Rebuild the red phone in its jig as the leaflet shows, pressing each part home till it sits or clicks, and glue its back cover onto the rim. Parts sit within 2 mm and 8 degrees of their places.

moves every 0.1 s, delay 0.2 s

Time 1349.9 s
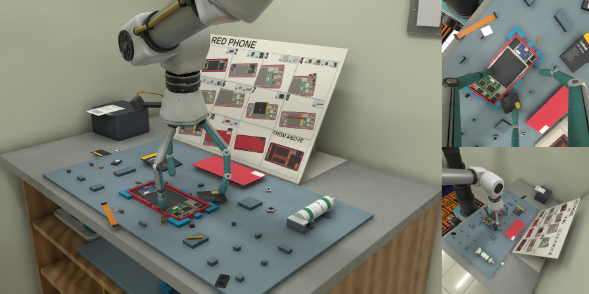C520 R486596447498599512553491584124t500432699i559534700m441534699e514488358

R499495499
R499495500
R499497500
R498503500
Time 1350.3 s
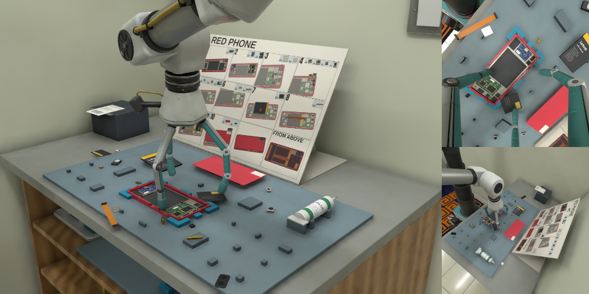C520 R485595447498599512553491584124t500432699i559534700m441534699e514488357

R498507500500500499500
hold
hold
R499499499e501496504
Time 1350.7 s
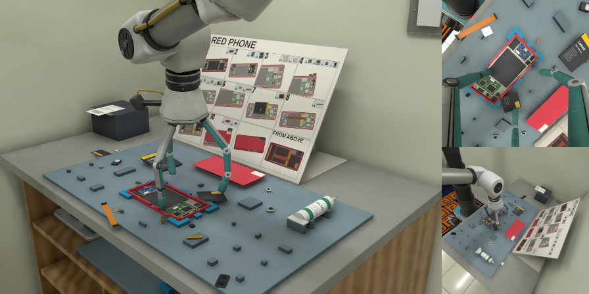C520 R486595447498599512553491584124t500431699i559534700m441534699e514488357

R499496499500500500500
R499495499
R498497499
R498503499
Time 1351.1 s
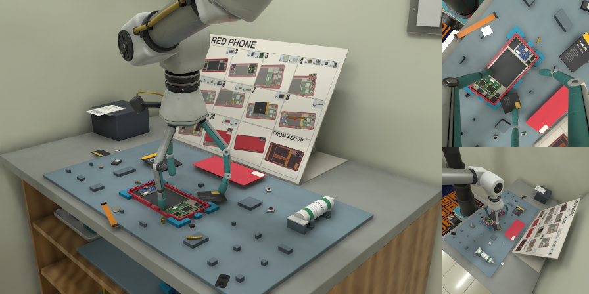C520 R486595447498599512553491584124t500431699i559534700m441534699e514488358

R498507499
hold
hold
R499499500
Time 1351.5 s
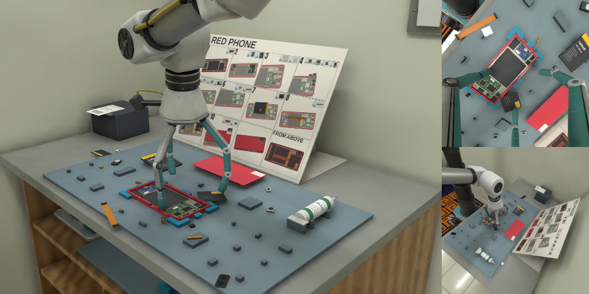C520 R486595447498599512553491584124t500431699i559534700m441534699e514487357

R499496500500500500500
R499495500
hold
R498502499
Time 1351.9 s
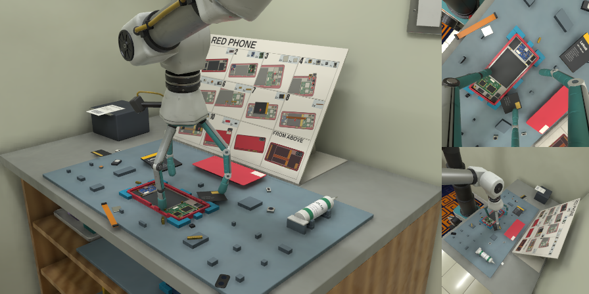C520 R486595447498599512553491584124t500432699i559534700m441534699e514488358

R498507499500500499500
hold
hold
R498499500500500500500
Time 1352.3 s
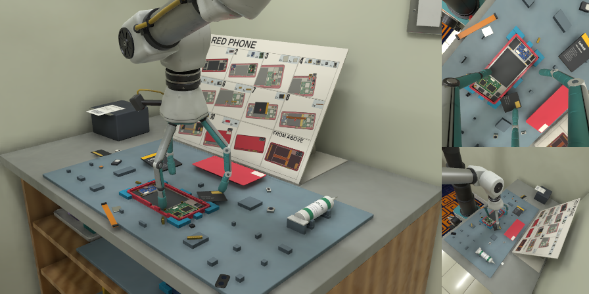C520 R486595447498599512553491584124t500431699i559534700m441534699e514487357

R499496500
R499495500
hold
R498502499
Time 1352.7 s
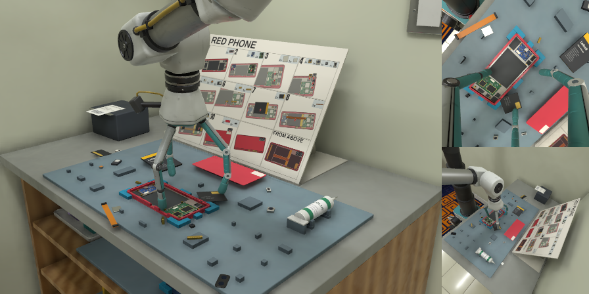C520 R485595447498599512553491584124t500432699i559534700m441534699e514488358

R498507500
hold
hold
R498499499
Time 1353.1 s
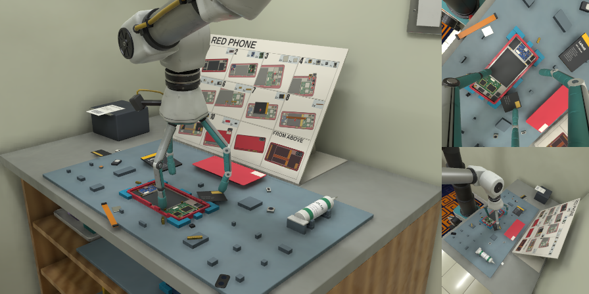C520 R486595447498599512553491584124t500431699i559534700m441534699e514488357

R499496499
R499495499
hold
R498502500
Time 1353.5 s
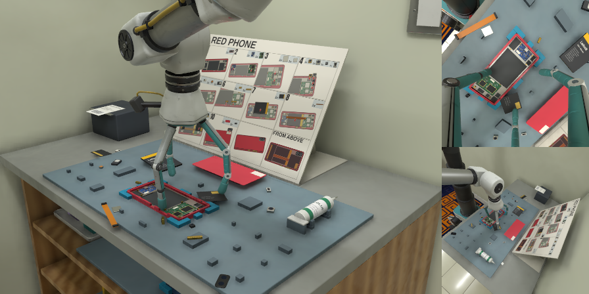C520 R485595447498599512553491584124t500432699i559534700m441534699e514488357

R498506500
R498507500
hold
R498499499
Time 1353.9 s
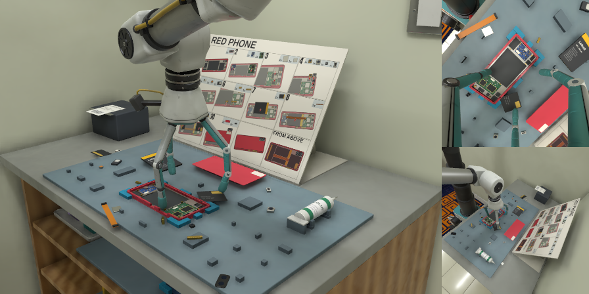C520 R486595447498599512553491584124t500431699i559534700m441534699e514488357

R499496499
R499495499
R499497500
R498502500
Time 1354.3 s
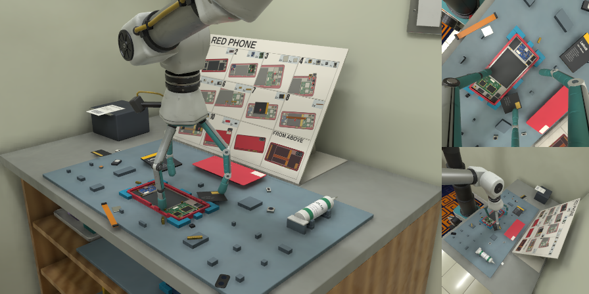C520 R485595447498599512553491584124t500432699i559534700m441534699e514488357

R498506500
R498507499
R498504499
R498499499
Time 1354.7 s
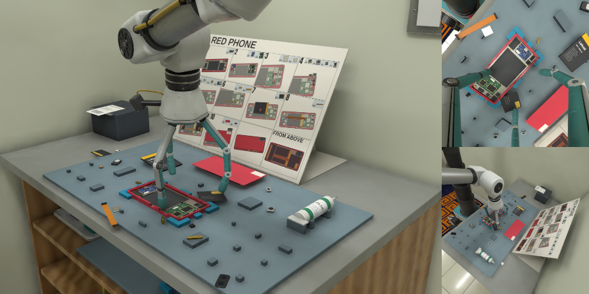C520 R486595447498599512553491584124t500431699i559534700m441534699e514488357

R499496499
R499495500
R499497500
R498502500
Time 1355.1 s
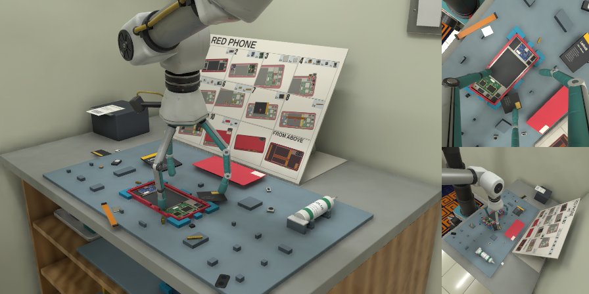C520 R485595447498599512553491584124t500432699i559534700m441534699e514488357

R498506500e500500504
R498507499e500500504
R498504499
R499499499
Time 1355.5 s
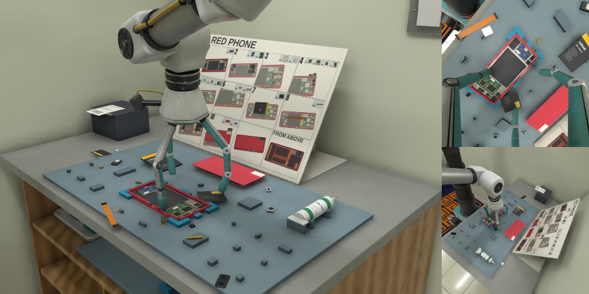C520 R486595447498599512553491584124t500432699i559534700m441534699e514488357

R499496499
R499495499
hold
hold
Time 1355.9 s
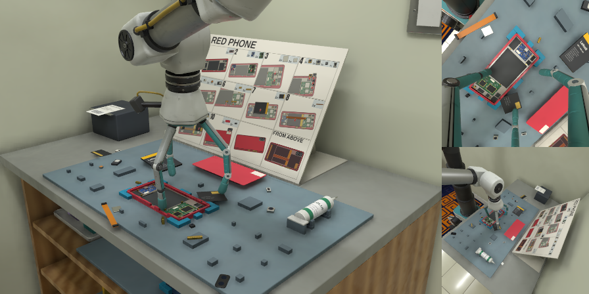C520 R486595447498599512553491584124t500432699i559534700m441534699e514487358

hold
hold
R498504500
R498507500
R498507500
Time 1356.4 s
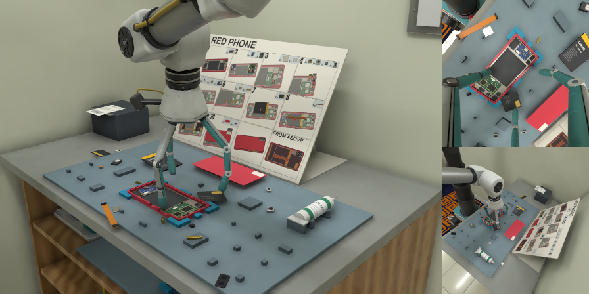C520 R486594447498599512553491584124t500431699i559534700m441534699e514487357

hold
R499499499
R499496499
R499495499
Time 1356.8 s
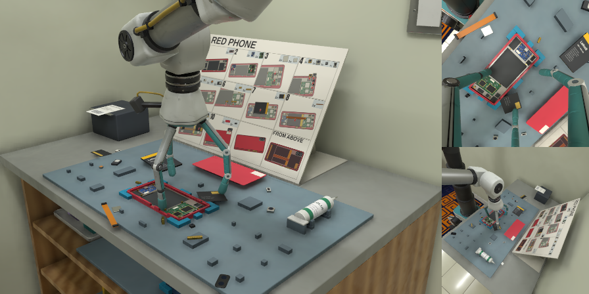C520 R486596447498599512553491584124t500432699i559534700m441534699e514488358

hold
R498502500
R498507500
hold
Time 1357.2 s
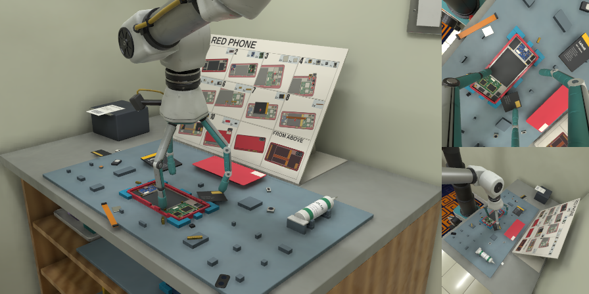C520 R486594447498599512553491584124t500431699i559534700m441534699e514487357

hold
R498499499
R499496499
R499495499
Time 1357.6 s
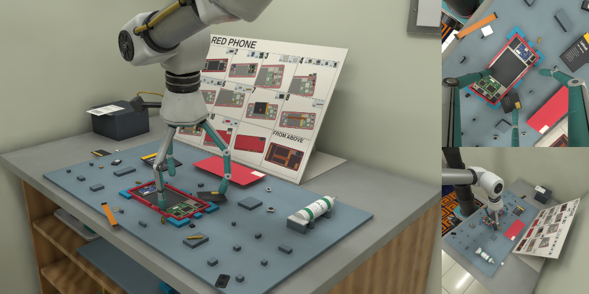C520 R486596447498599512553491584124t500432699i559534700m441534699e514488358

R499497500
R498502500
R498506500
R498507499
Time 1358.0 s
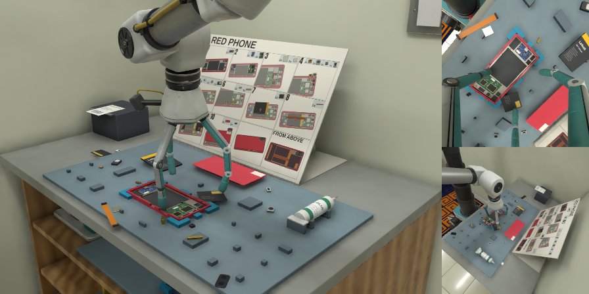C520 R486595447498599512553491584124t500432699i559534700m441534699e514487357

R498504499
R498499499
R499496499
R499495500
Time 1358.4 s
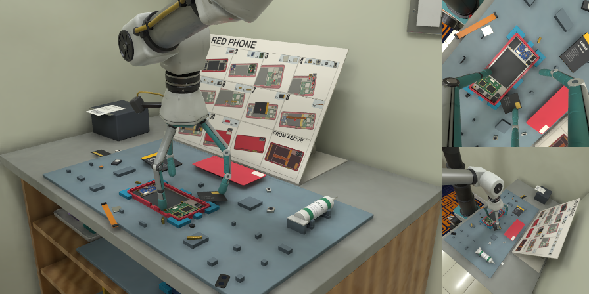C520 R486596447498599512553491584123t500432699i559534700m441534699e514488357

R499497500
R498502500
R498506500
R498507499
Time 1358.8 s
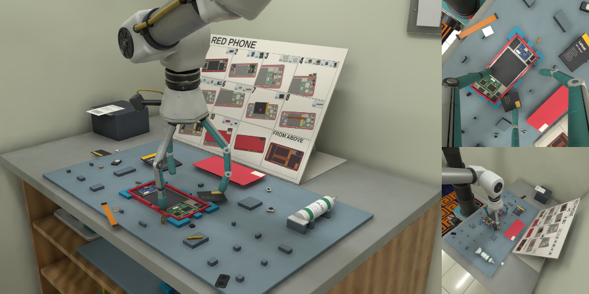C520 R486595447498599512553491584124t500432699i559534700m441534699e514488357

R498504499
R499499499
R499496499
R499495500
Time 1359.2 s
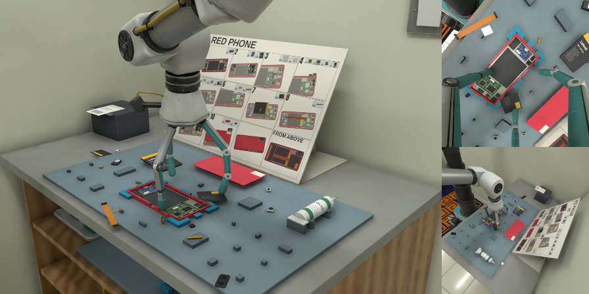C520 R486596447498599512553491584123t500432699i559534700m441534699e514488357

hold
R498502500
R498506499e500500504
R498507499e500500504
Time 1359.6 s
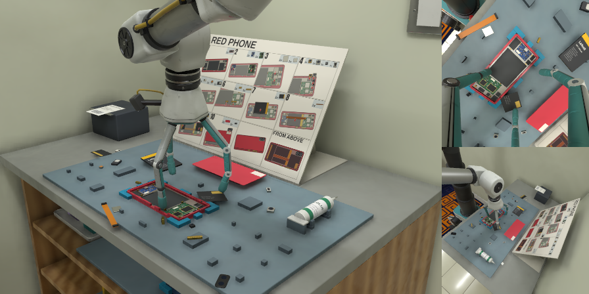C520 R486595447498599512553491584124t500432699i559534700m441534699e514488357

hold
R499499499
R499496499
R499495499500500500500
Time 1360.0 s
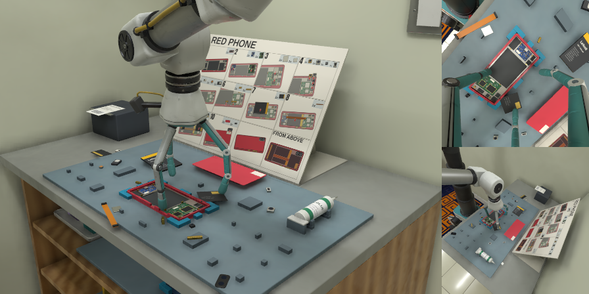C520 R486596447498599512553491584124t500432699i559534700m441534699e514488357

R498497500
R498503500
R498507500500500499500
R498507499
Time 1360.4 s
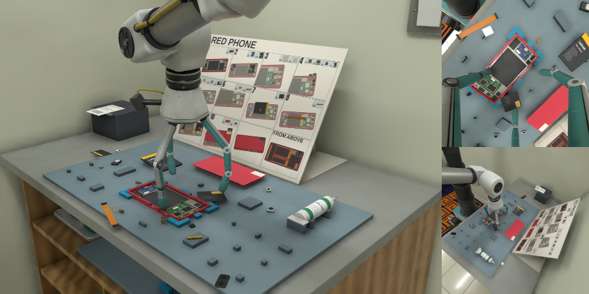C520 R486594447498599512553491584124t500431699i559534700m441534699e514487357

hold
R498499499500500500500
R499496499
R499495500
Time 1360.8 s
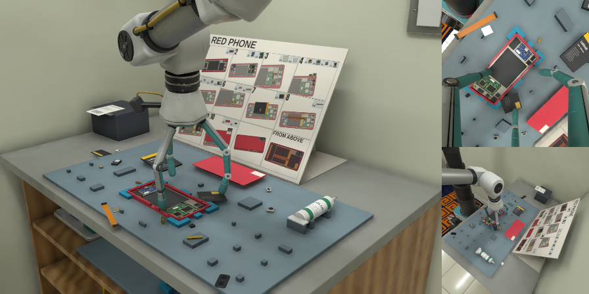C520 R486596447498599512553491584124t500432699i559534700m441534699e514488358

hold
R498502500
R498507499
hold
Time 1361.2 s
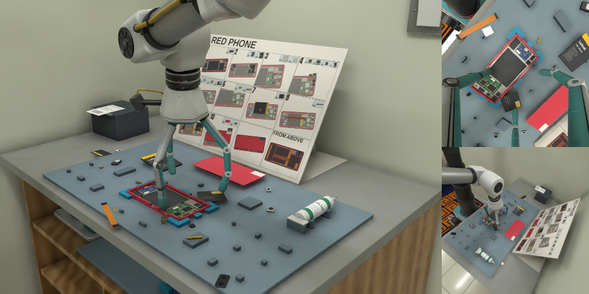C520 R486594447498599512553491584124t500432699i559534700m441534699e514487357

hold
R499499499
R499496500
R499495500
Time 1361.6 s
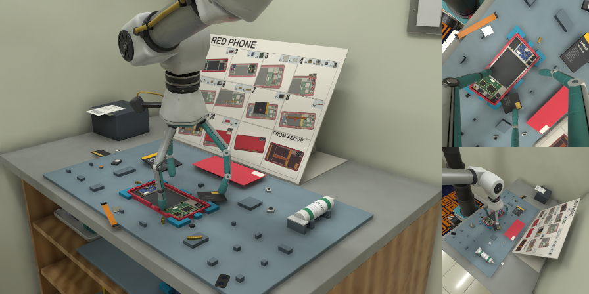C520 R486596447498599512553491584123t500432699i559534700m441534699e514488357

hold
R498502499
R498507499
hold
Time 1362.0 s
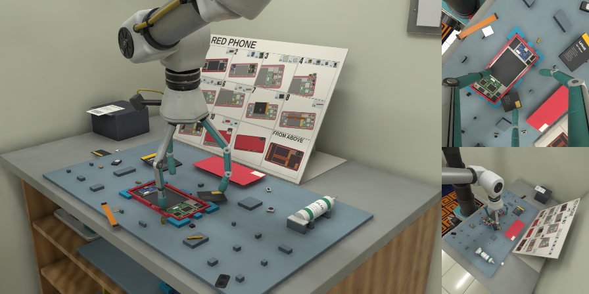C520 R486595447498599512553491584124t500432699i559534700m441534699e514487357

hold
hold
hold
R499499500
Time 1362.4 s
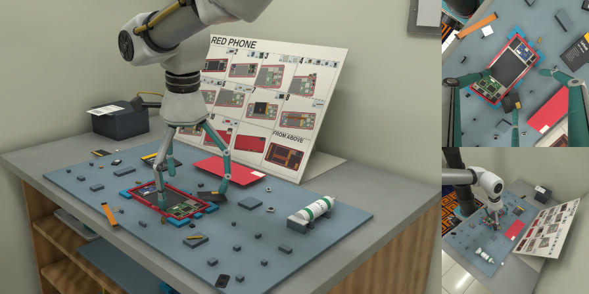C520 R486596447498599512553491584123t500432699i559534700m441534699e514488357

R499496500
R499495500
hold
R498502499
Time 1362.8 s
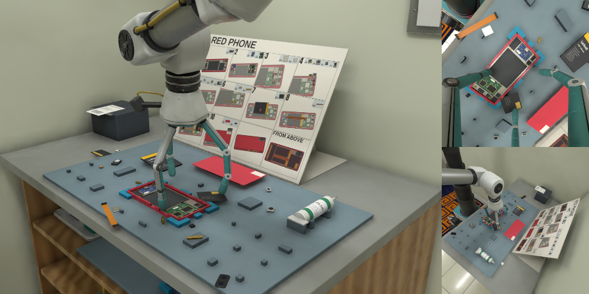C520 R486595447498599512553491584123t500432699i559534700m441534699e514488357

R498506499
R498507499
hold
R498499499
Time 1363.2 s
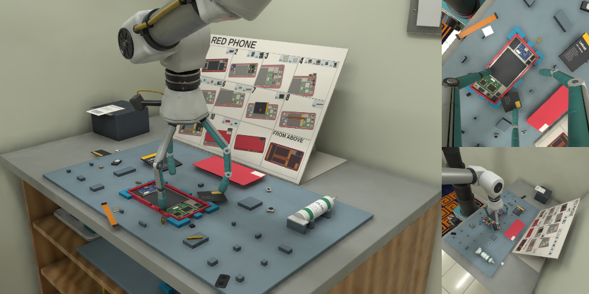C520 R486595447498599512553491584124t500432699i559534700m441534699e514488357

R499496500
R499495500
R499497500
R498502499
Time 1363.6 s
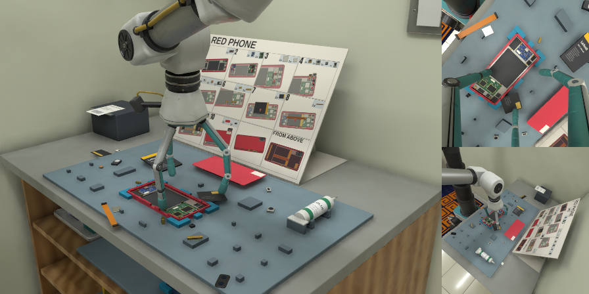C520 R486595447498599512553491584123t500432699i559534700m441534699e514488357

R498506499e500500504
R498507499
R498504500
R498500500
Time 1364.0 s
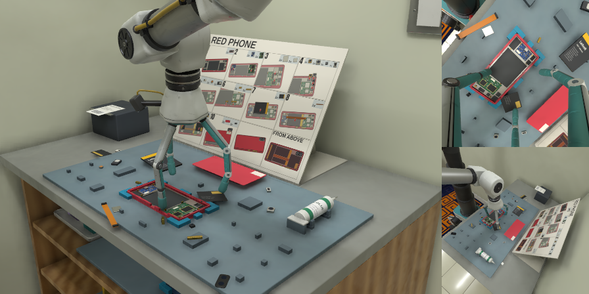C520 R486595447498599512553491584124t500432699i559534700m441534699e514488357

R499497499
R499496499
R499498499
R498503500
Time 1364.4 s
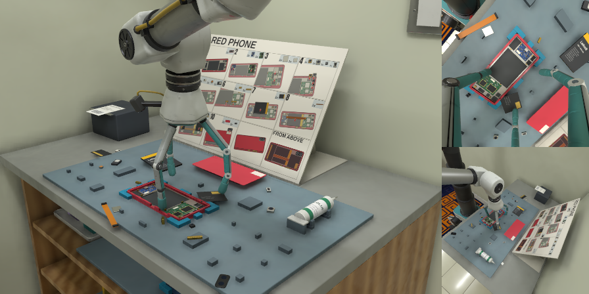C520 R486595447498599512553492584124t500431699i559534700m441534699e514487358

R498507500
hold
hold
R498499499
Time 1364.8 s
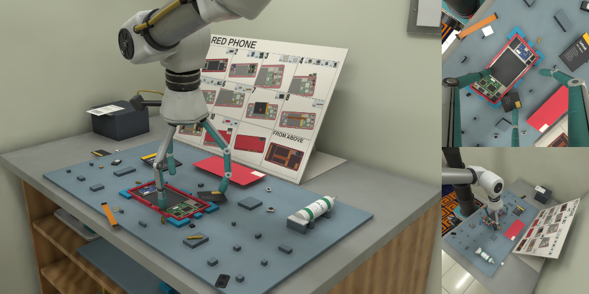C520 R486595447498599512553491584124t500431699i559534700m441534699e514488357

R499496499
R499495499
hold
R498502500
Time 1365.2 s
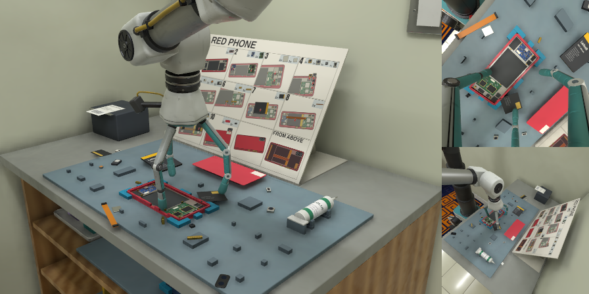C520 R486595447498599512553491584123t500432699i559534700m441534699e514488357

R498507500
hold
hold
R499499499
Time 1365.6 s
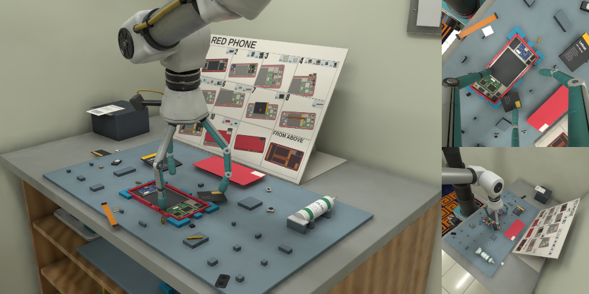C520 R486595447498599512553491584124t500432699i559534700m441534699e514488357

R499496499
R499495499
hold
R498502500
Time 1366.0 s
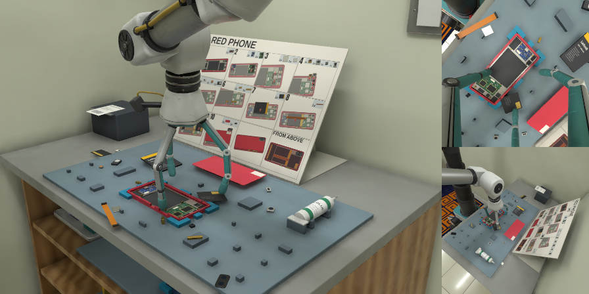C520 R486595447498599512553491584123t500432699i559534700m441534699e514488357

R498507500
hold
hold
R498499499
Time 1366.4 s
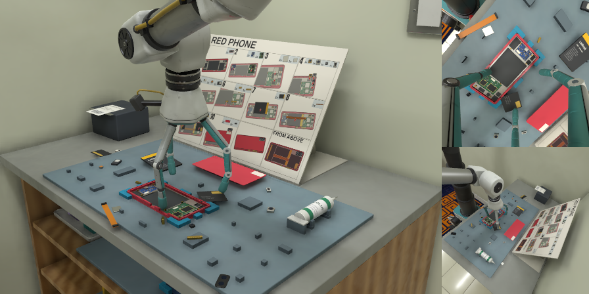C520 R486595447498599512553491584124t500432699i559534700m441534699e514488357

R499496499
R499495499
hold
R498502500
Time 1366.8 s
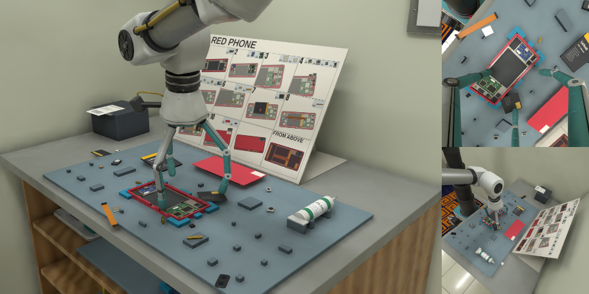C520 R486595447498599512553491584123t500432699i559534700m441534699e514488357

R498506500
R498507500
hold
R499499499
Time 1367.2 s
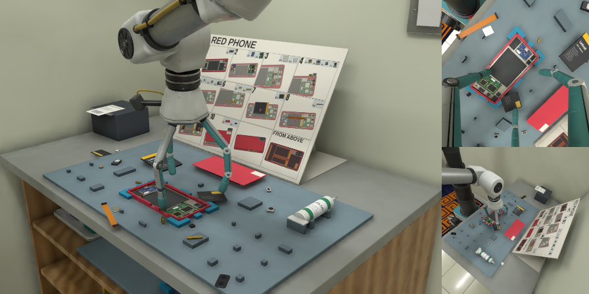C520 R486595447498599512553491584124t500432699i559534700m441534699e514488357

R499496499
R499495499
Re502495503
R498502500
